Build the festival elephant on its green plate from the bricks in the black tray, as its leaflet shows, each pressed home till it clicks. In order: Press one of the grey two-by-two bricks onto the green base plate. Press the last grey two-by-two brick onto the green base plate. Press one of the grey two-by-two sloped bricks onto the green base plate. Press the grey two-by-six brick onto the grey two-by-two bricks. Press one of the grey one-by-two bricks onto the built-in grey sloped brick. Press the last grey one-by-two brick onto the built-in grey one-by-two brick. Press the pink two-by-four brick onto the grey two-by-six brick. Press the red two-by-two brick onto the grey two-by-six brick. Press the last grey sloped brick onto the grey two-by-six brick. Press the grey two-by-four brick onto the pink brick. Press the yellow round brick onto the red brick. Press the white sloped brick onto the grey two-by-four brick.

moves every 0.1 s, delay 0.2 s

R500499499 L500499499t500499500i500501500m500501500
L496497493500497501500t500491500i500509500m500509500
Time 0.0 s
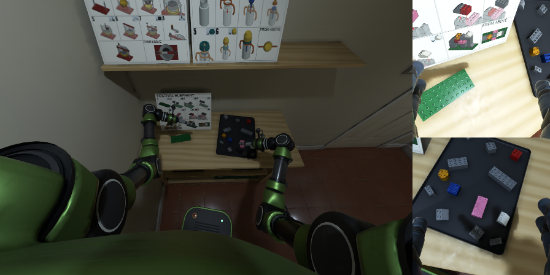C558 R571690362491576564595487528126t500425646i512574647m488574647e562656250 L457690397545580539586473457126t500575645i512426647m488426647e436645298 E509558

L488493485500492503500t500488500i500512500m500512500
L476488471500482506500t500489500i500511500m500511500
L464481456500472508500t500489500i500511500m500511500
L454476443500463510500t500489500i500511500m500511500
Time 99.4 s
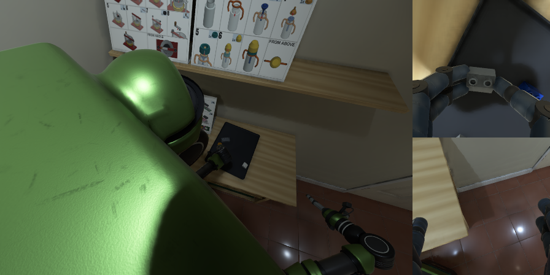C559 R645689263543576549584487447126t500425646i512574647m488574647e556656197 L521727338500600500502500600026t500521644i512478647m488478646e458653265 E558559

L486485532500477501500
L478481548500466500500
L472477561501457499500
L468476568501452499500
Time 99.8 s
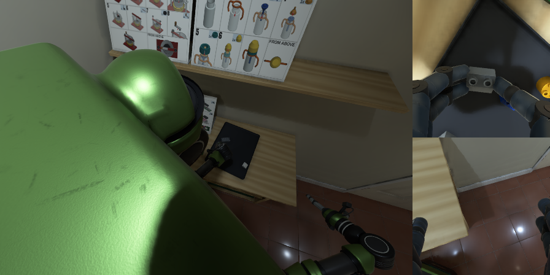C559 R645689263543576549584487447126t500425646i512574647m488574647e556656197 L519724344499600500488500599026t500521644i512478647m488478646e461654266 E558559

L466476571501451500500
L464477572501450501500
L461486568500450500500
L459497562499451499500t500479492i500520492
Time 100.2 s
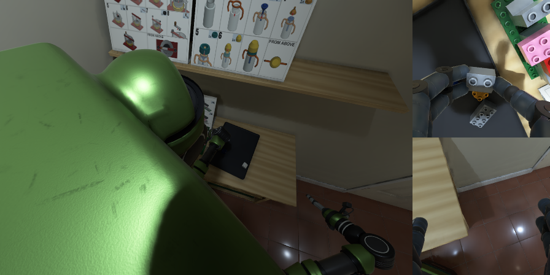C559 R645689263542576549584487447126t500425646i512574647m488574647e556656197 L509717365501600500441501581026t500521644i512478647m488478646e473657275 E558559

L463506548498459497500
L470510533499469496500
L481508518499482497500
L490505507500491499500
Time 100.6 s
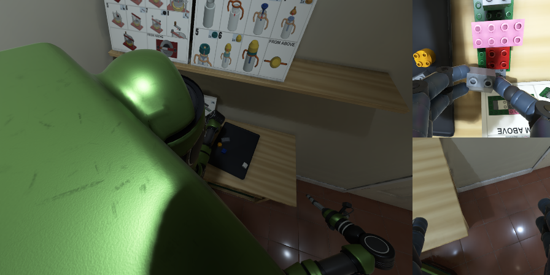C560 R645689263542576549584487447126t500425646i512574647m488574647e556656197 L498716384503600499409503542026t500521644i512478646m488478646e483657293 E558559

L496501502
hold
hold
hold
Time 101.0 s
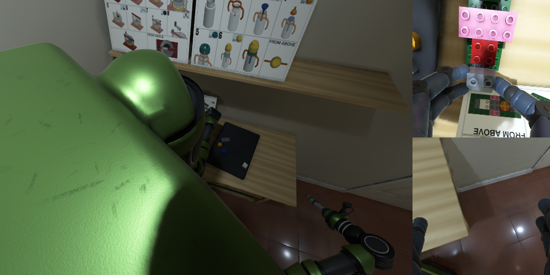C560 R645689263543576549584487447126t500425646i512574647m488574647e556656197 L494718387505600500405505531026t500521644i512478646m488478646e484656299 E558559

hold
L499500499
L500501499
L500505499
L500510499
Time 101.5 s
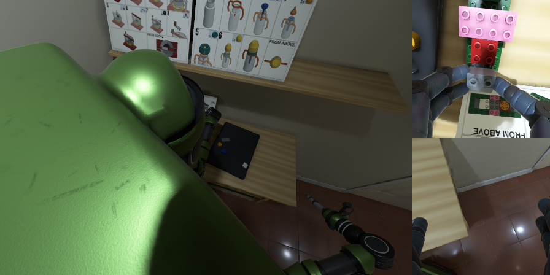C560 R645689263543576549584487447126t500425646i512574647m488574647e556656197 L494718387505600500405505531026t500521644i512478646m488478646e484656299 E558559

L499512499
L499513499
L499511498
L499509498
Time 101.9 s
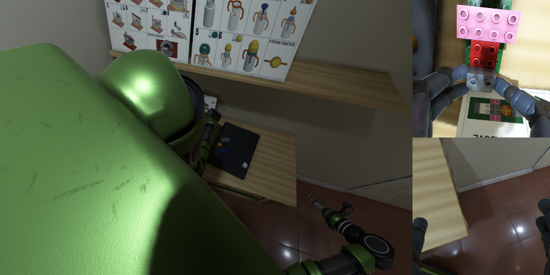C560 R645689263543576549584487447126t500425646i512574647m488574647e556656197 L494721387505600500405505531026t500521644i512478646m488478646e484656299 E558559

L499509499
L499511499
L499512499
L499513499
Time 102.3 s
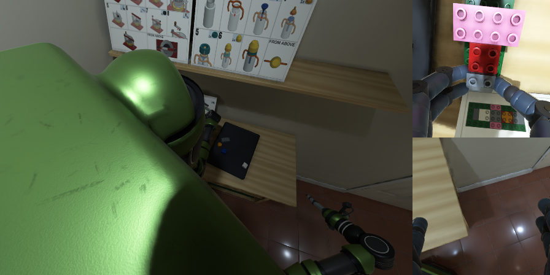C559 R645689263543576549584487447126t500425646i512574647m488574647e556656197 L494724387505600500405505531025t500521644i512478646m488478646e484656299 E558559

hold
Lt500477490i500520493m500519493
Lt500476489m500520493
Lt500475489i500521493m500521493
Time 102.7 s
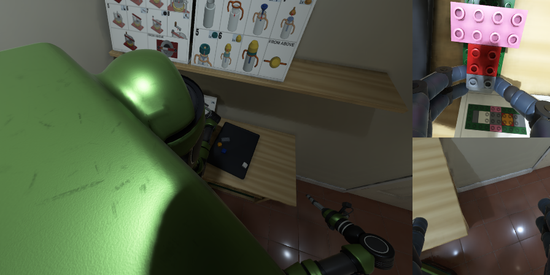C559 R645690264542576549584488447126t500425646i512574647m488574647e556656198 L494725388505600500405504531025t500521644i512478646m488478646e484656301 E558559

Lt500475489
Li500522492m500522492
L500507499
L499502499500500500500
L499500499t500487495i500512497m500511497
Lt500499500i500501500m500501500
Lt500501500i500499500m500499500
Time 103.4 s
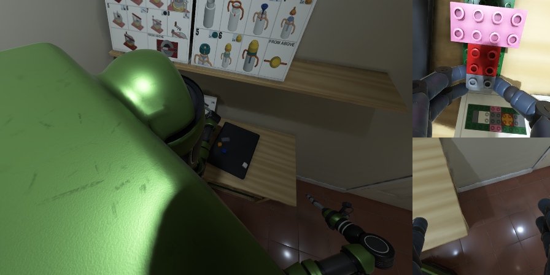C559 R645689264542576549584488447126t500425646i512574647m488574647e556656198 L494725388505600500405505531025t500520643i512478646m488478646e484656301 E558559

Lt500502500i500498500m500498500
hold
hold
L499496499t500502500i500497500m500497500
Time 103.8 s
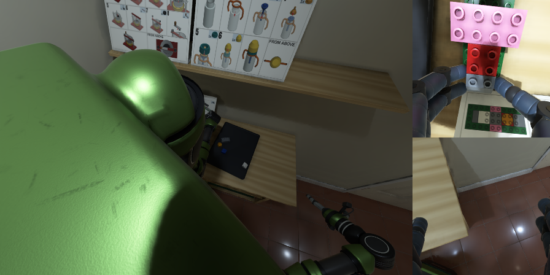C559 R645689263543576549584487447126t500425646i512574647m488574647e556656197 L494725387505600500405505531031t500523644i512476646m488475646e484656299 E558559

L500491499i500498500m500498500
L503482499501503501500t500502500i500497500m500498500
L509472499501507502500t500503501m500498500
L521471498501518504500t500504501i500498500
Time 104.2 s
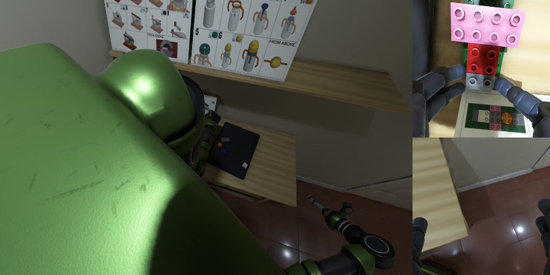C560 R645689263543576549584487447126t500425646i512574647m488574647e556656197 L494724387505600500405505531034t500525644i512474646m488473646e484656299 E558559

L538478496501531504500t500504501
L554494493501544504500t500503501m500499500
L566509491500553501500
L571520489500557500500
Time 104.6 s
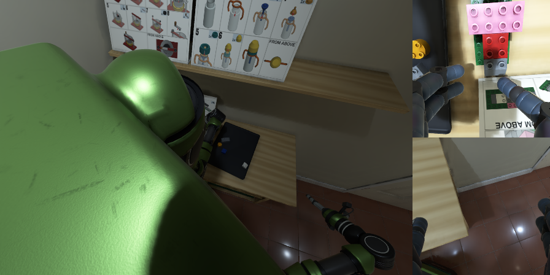C560 R645689263543576549584487447126t500425646i512574647m488574647e556656197 L502716387501600501414501551040t500528645i512472646m488472646e485657297 E558559

L572525489500558500500t500501500
L565524489500552500500
L552519491501541500500
L535512494501528499500
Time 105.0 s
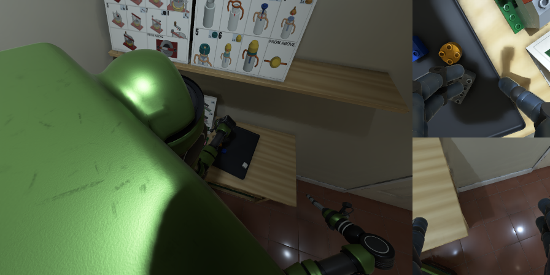C559 R645689263543576549584487447126t500425646i512574647m488574647e556656197 L524722384499600500459500591041t500530645i512472646m488472646e486657295 E558559

hold
L507503498
L502501499500502499500
hold
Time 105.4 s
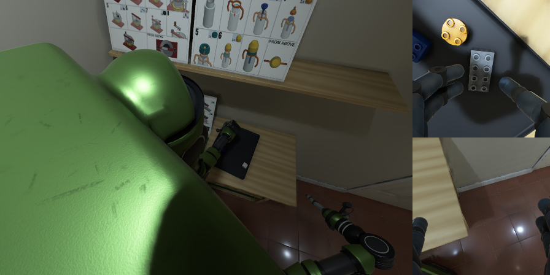C559 R645689263543576549584487447126t500425646i512574647m488574647e555656197 L535726382499600501489499599042t500530645i512472646m488472646e487657295 E558559

hold
L499503499
L499508499
L499515499
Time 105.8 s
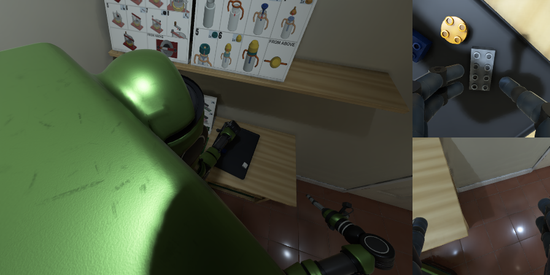C559 R645689263543576549584487447126t500425646i512574647m488574647e556656197 L536726382500600500490500599042t500530645i512472646m488472646e488657295 E558559

L499519500
L499518500
L499514500t500496500i500504500m500503500
L499509499t500490500m500509500
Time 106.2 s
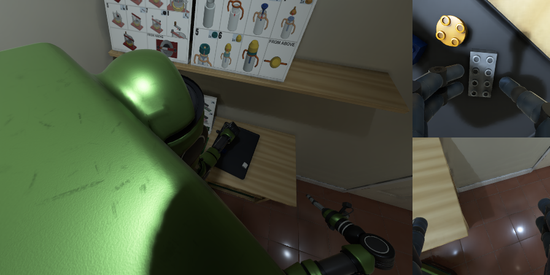C559 R645689263543576549584487447126t500425646i512574647m488574647e556656197 L535732382500600500490500599042t500530645i512472646m488472646e488656296 E558559

L499504499i500504500m500504500
Lt500496500i500504500m500504500
Lt500501500i500504500m500499500
Li500501500
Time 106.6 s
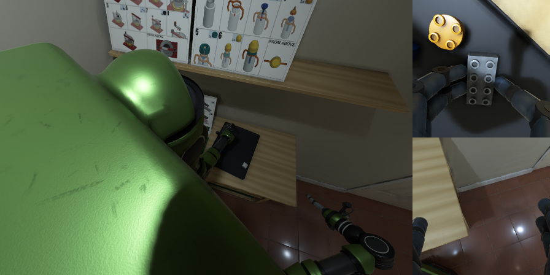C560 R645689263543576549584487447126t500425646i512574647m488574647e556656197 L535734382500600500490500599030t500523645i512475646m488476646e488656296 E558559

Lt500489496i500506498m500507498
Lt500477491i500513495m500516495
L500498500t500471487i500521492m500522492
L500492500t500474488i500522492m500522492
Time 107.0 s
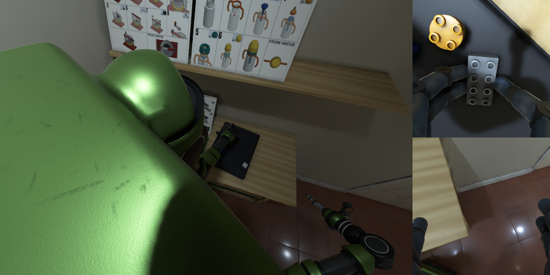C559 R645689263543576549584487447126t500425646i512574647m488574647e556656197 L535734382500600500490500599027t500521644i512477646m488477646e488656296 E558559

L500485499t500476489
L499479499
L499476499
L499481499
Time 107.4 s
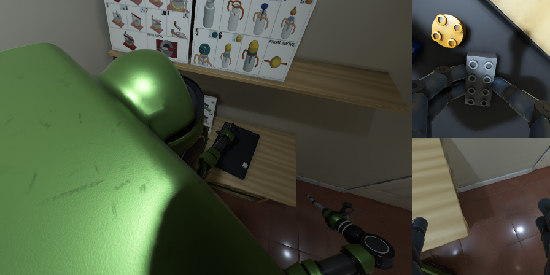C560 R645689263543576549584487447126t500425646i512574647m488574647e556656197 L535731382500600500490500599025t500519644i512477646m488477646e488657295 E558559

hold
hold
hold
hold
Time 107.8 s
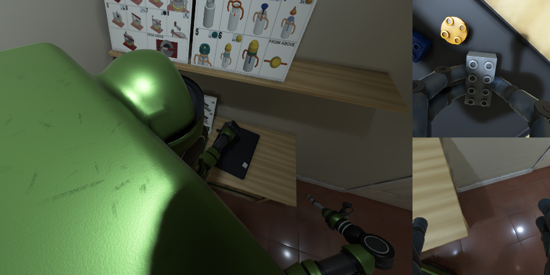C559 R645689263543576549584487447126t500425646i512574647m488574647e556656197 L535726382500600500490500599025t500519644i512477646m488477646e487657295 E558559

L492492498499495501500
L482485496499488502500
L463476491498473504500
L445472485497458506500
L429470480498447504500
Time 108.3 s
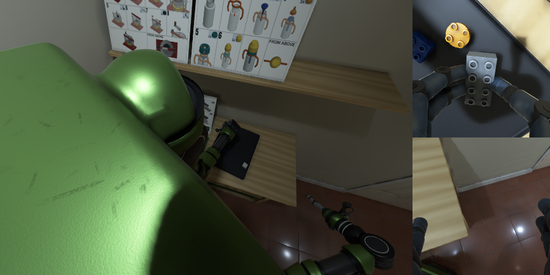C560 R645689263543576549584487447126t500425646i512574647m488574647e555656197 L531723381498600499479501598025t500519644i512477646m488477646e486657294 E558559

L421472477500443502500
L416481476502443499500
L418490476504447498500
L430501480504457498500
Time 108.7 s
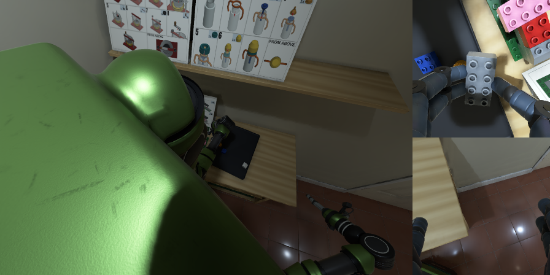C559 R645689263542576549584487447126t500425646i512574647m488574647e556656197 L508714374498600497428501570025t500519644i512477646m488477646e481658288 E558559

L448508485503468500500
L468509491501481500500
L484506495500490501500
hold
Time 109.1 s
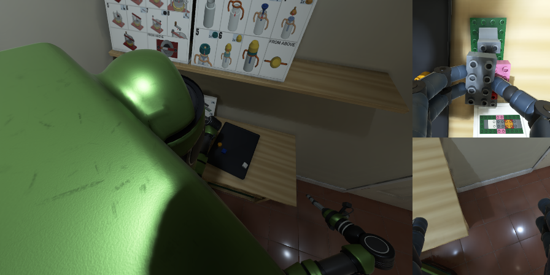C559 R645689263543576549584487447126t500425646i512574647m488574647e556656197 L490715369501600500407501536025t500519644i512477646m488477646e479658281 E558559

hold
hold
hold
L499502499
L500505499
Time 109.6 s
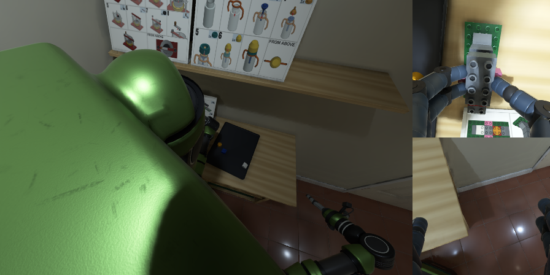C559 R645689263543576549584487447126t500425646i512574647m488574647e556656197 L488716369500600500405500533025t500519644i512477646m488477646e479658281 E558559

L500507499t500477490m500523491
L500507499
L499509499
L499512499
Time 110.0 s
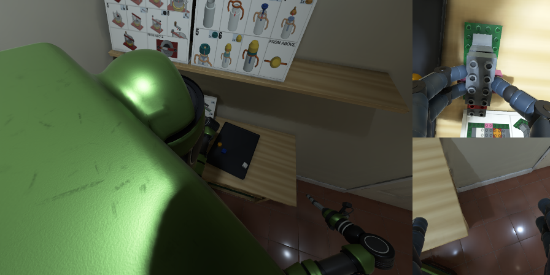C559 R645689263543576549584487447126t500425646i512574647m488574647e556656197 L488718369500600499405500533025t500520644i512477646m488477646e479658281 E558559

L499514499
L499515498
L499515498t500475488i500520494m500521493
hold
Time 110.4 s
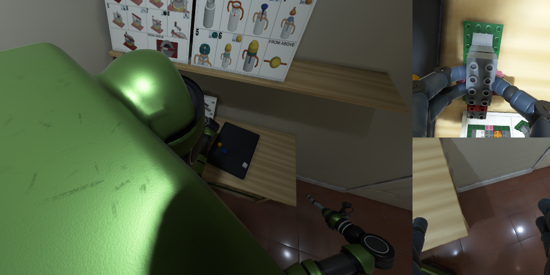C559 R645690264542576549584488447126t500425646i512574647m488574647e556656198 L488719370500600500405500533025t500520644i512478645m488478645e479658283 E558559

hold
hold
L498515497502500498500
L498517497505500497500
hold
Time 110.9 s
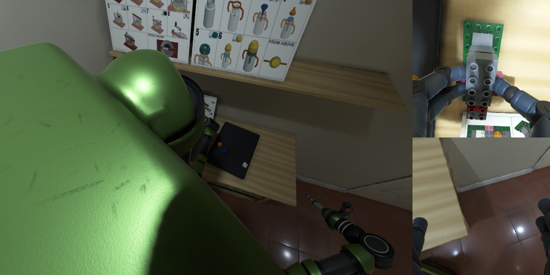C559 R645690264542576549584488447126t500425646i512574647m488574647e556656198 L488719370500600500405500533025t500520643i512478645m488478645e479658283 E558559

L498517497
L498516497500500499500
hold
hold
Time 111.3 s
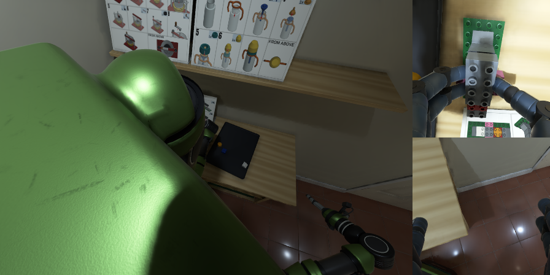C559 R645690264542576549584488447126t500425646i512574647m488574647e556656199 L488720371503600506406501533025t500520643i512478645m488478645e478658280 E558559

hold
L499508498499500500500
L499501499500500500500t500481493i500515496m500516496
L499500499t500493498i500505499m500506499
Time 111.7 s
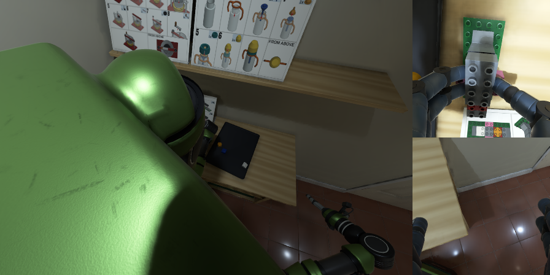C559 R645689264542576549584488447126t500425646i512574647m488574647e556656198 L488720370503600506406501533025t500519643i512477645m488477645e478658280 E558559

L499500499t500501500i500499500m500499500
L499497499t500502500i500498500m500498500
L499492499t500503500i500498500m500498500
L499483499499500501500
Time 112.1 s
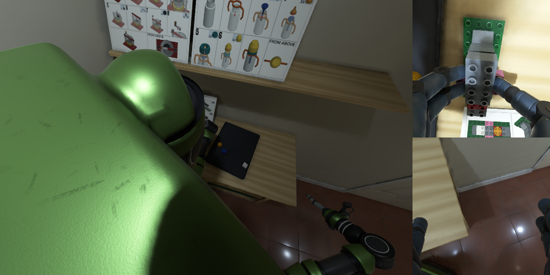C559 R645689263543576549584487447126t500425646i512574647m488574647e556656197 L488719369503600506406501533029t500522643i512475646m488475646e478657277 E558559

L500477499497500502500
L501479499496500502500
L501485499495499503500t500501503i500502501m500503501
L501492499496499502500t500500503i500503501m500504501
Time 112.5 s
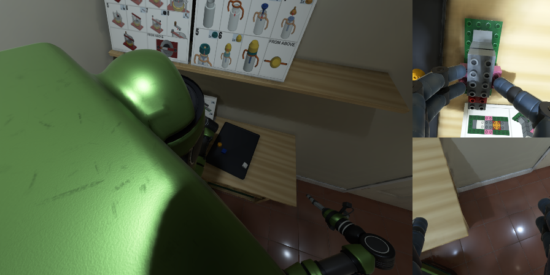C559 R645689263543576549584487447126t500425646i512574647m488574647e556656197 L488713369502600504406500533032t500523643i512474646m488474646e478657279 E558559

Lt500499502
Lt500496500i500504500m500505500
Lt500494500i500505500m500506500
Li500505500m500506500
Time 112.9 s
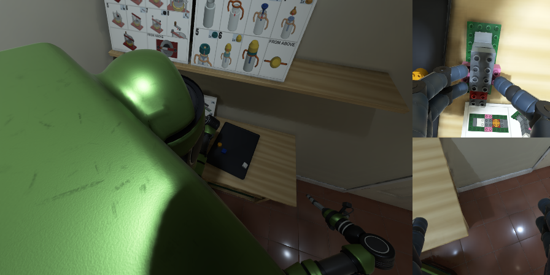C560 R645689263543576549584487447126t500425646i512574647m488574647e556656197 L488712369500600500405500532029t500523646i512477647m488478647e478658280 E558559

Lt500495500i500505500m500506500
Lt500495500i500505500m500506500
Lt500495500i500505500m500506500
Lt500495500i500505500m500506500
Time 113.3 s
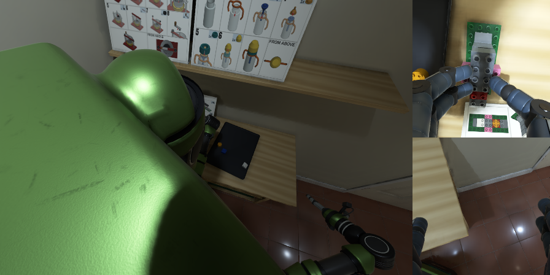C559 R645689263543576549584487447126t500425646i512574647m488574647e556656197 L488711369500600500405500532016t500517646i512483647m488485647e479658281 E558559

Lt500495500i500505500m500506500
Lt500495500i500505500m500506500
Lt500495500i500505500m500506500
Lt500495500i500505500
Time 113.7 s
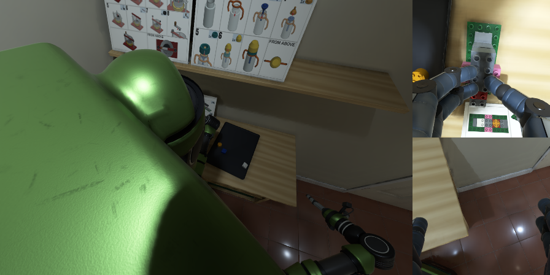C559 R645689263543576549584487447126t500425646i512574647m488574647e556656197 L488712369500600500405500532004t500511646i512488647m488492647e479658281 E558559

L499501499t500496500i500505500
L499505499t500499500i500503500
L499510499t500493497i500505498m500506497
L499514499t500486493i500510495m500511494
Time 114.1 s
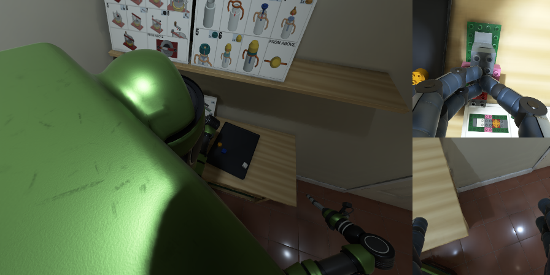C559 R645689263543576549584487447126t500425646i512574647m488574647e556656197 L488712369500600500405500532000t500506646i512493647m488495647e479658281 E558559

L499516499t500477486i500517491m500518490
L499517499t500476484i500519489m500521488
L499517499i500517491m500520489
L499516499t500480487i500514493
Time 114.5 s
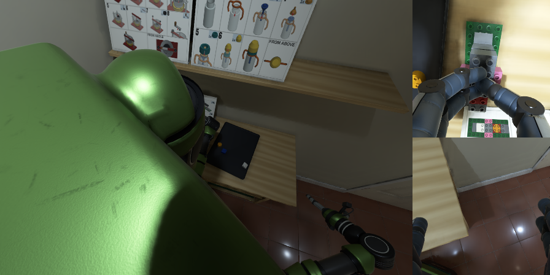C559 R645689263543576549584487447126t500425646i512574647m488574647e556656197 L488715369500600501405500532000t500501643i512498644m488498645e479658281 E558559

L498513499
L498504499m500517492
L498494499
L498485499
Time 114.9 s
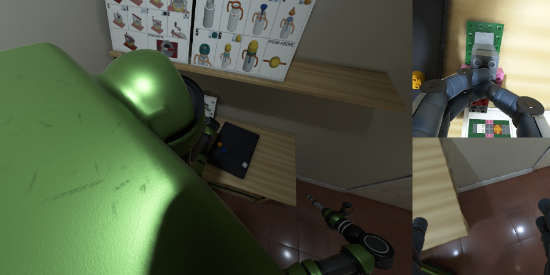C559 R645690264542576549584488447126t500425646i512574647m488574647e556656199 L489716370500600501405500532000t500499641i512502641m488502643e479658283 E558559

L498477499m500515491
L498475499
L499480498
L499488498
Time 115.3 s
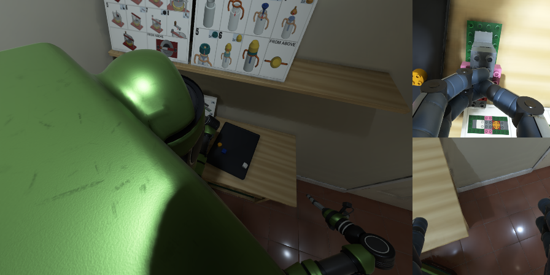C560 R645689263543576549584487447126t500425646i512574647m488574647e556656196 L488711368500600500405500532000t500499642i512501643m488502644e479658280 E558559

L500494499
Li500513493
hold
hold
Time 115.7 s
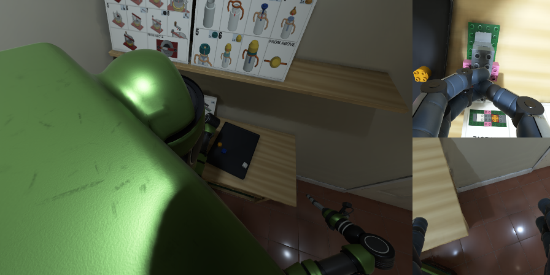C559 R645689263543576549584487447126t500425646i512574647m488574647e556656197 L488708369500600500405500532000t500499642i512501643m488502644e479658281 E558559

hold
L495506493505500498500
L492513488510500496500
L492517488510500496500
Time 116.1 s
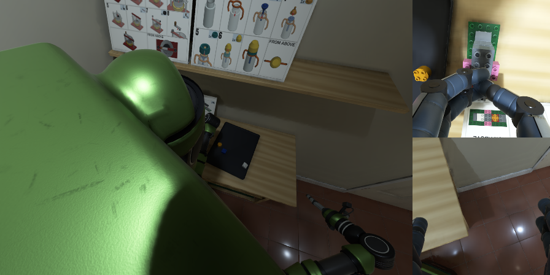C559 R645689263543576549584487447126t500425646i512574647m488574647e556656197 L488708369500600500405500532000t500499642i512501643m488502644e479658281 E558559

L495517492
L497515497
L499514499
L499513500
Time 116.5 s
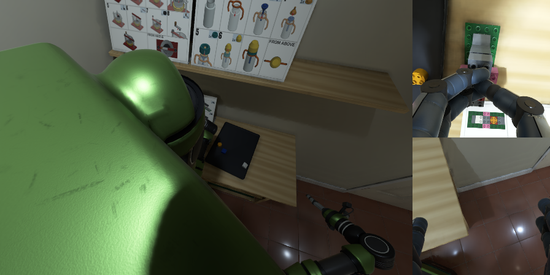C559 R645689263543576549584487447126t500425646i512574647m488574647e556656197 L487713366504599510405500532000t500499642i512501643m488502644e476657273 E558559

L500512500
L499512499
L499513499i500511495
L499513499
